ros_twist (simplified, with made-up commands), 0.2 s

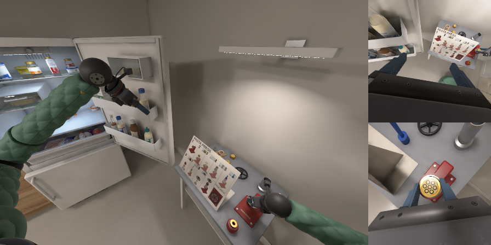R 563 -303 938, 48 6 -88, 13 -99 0, 49. L 618 321 1437, 52 -28 -81, -56 -82 -8, 110. Base. Camera 148 18 1684, 83 16 -54, 19 -98 0

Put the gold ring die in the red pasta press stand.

right_twist: {linear: {x: 0.001, y: 0.001, z: -0.005}, angular: {x: 0.00, y: 0.00, z: 0.00}}
right_gripper: {position: 0.066}
left_twist: {linear: {x: -0.002, y: 0.001, z: 0.001}, angular: {x: 0.00, y: 0.00, z: 0.00}}
left_gripper: {position: 0.110}
cmd_vel: {linear: {x: 0.000, y: 0.000}, angular: {z: 0.00}}
